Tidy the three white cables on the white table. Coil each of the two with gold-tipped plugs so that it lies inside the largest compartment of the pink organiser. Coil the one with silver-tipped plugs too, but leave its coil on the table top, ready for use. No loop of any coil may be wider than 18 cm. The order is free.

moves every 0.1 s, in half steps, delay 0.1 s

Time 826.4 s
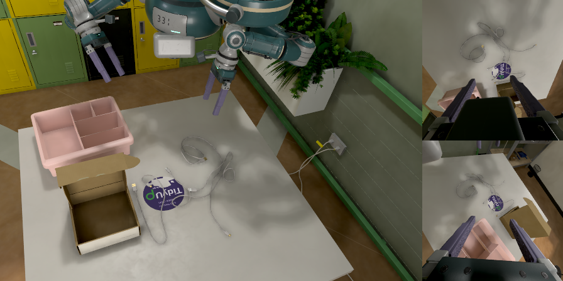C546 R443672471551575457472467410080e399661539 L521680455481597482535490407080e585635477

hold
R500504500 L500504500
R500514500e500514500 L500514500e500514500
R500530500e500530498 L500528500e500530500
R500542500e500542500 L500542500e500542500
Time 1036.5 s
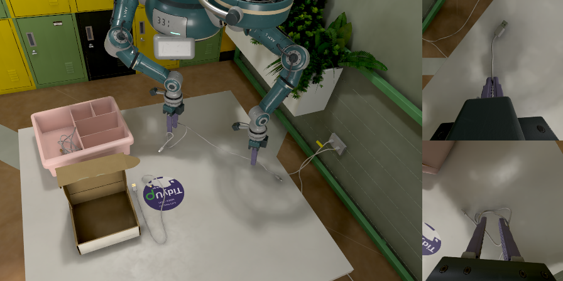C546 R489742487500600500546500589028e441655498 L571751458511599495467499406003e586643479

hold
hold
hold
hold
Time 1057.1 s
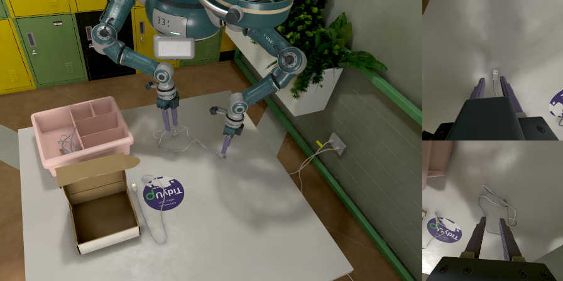C546 R489732480514599490561500580030e430655501 L544743469494600501466499406034e584642477

L613468540499500492500
L600484534498500488500
L574494525
L543498514499500496500
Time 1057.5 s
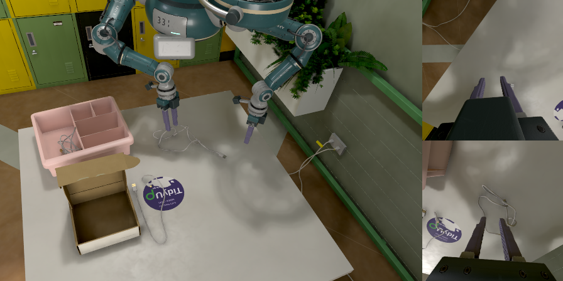C546 R489732480514599490561500580030e430655501 L566736476498600500466499406034e596631494

L520500507
hold
hold
hold
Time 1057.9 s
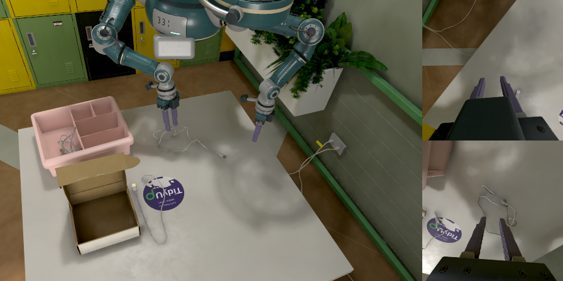C546 R489732480514599490561500580030e430655501 L572735478500600500466499406034e597629497

L492498499500508502500
L482496499499518504500
L462492503499536508500
L444488506498552513500
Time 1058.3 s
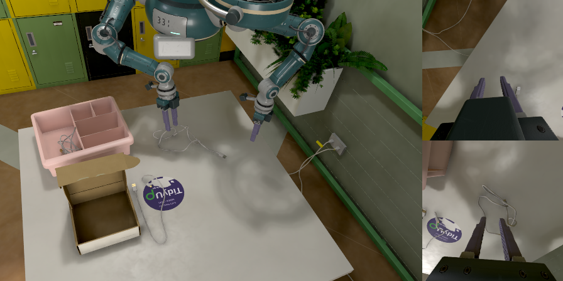C546 R489732480514599490561500580030e430655501 L569735478498600499457498410034e597629497

L432484507499564514500
L430484507499568514500
L428484509499570516500
L427484510497570519500
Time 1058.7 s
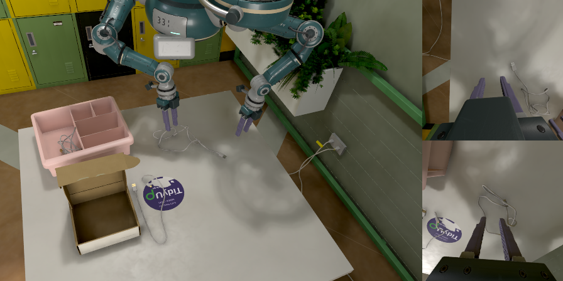C546 R489732480514599490561500580030e430655501 L555732480487599502421491439034e596630495

L428484509497570517500
L427488510495570517497
L425494510491568520500
L425502512488568521500
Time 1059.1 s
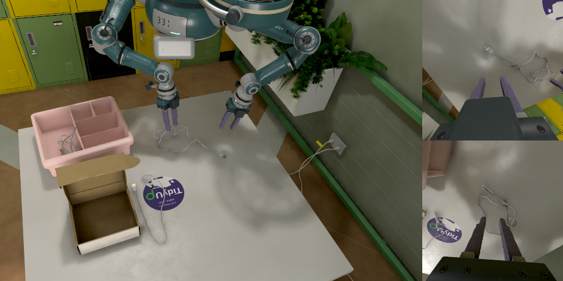C546 R489732480514599490561500580030e430655501 L539729482477597508403478486034e594633489

L425506512484566523500
L425506512482566524500
L427506513482566524500e466528461
L427508513484564523500
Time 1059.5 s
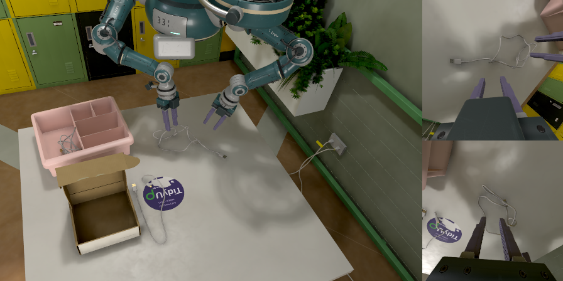C546 R489732480514599490561500580030e430655501 L523730485466593511414464537034e589640482

L431508511484560521497
L437506512485556519500
L457504510490540514500
L474502505494526509500
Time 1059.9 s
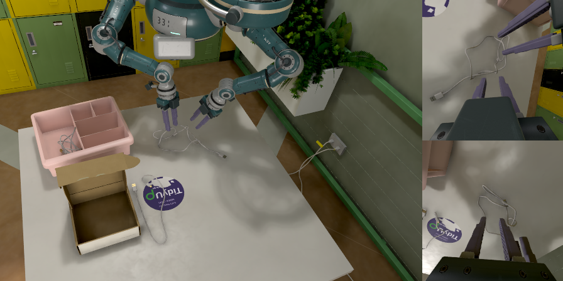C546 R489732480513599490561500580030e430655501 L509731487458589517444460572028e580645474

L488502502497512505500
L496500501
hold
hold
L492514503500500500495
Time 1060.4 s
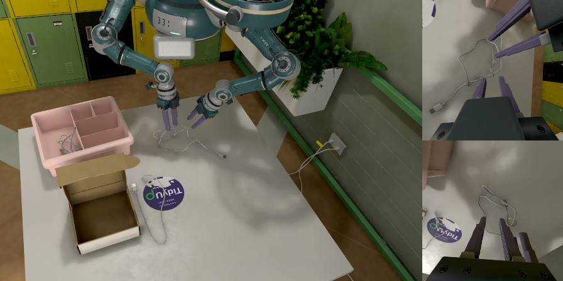C546 R489732480514599490561500580030e430655501 L507732488457588519451460577028e578647472

L487528506500500500493
L485530507
L487526505
L491520504
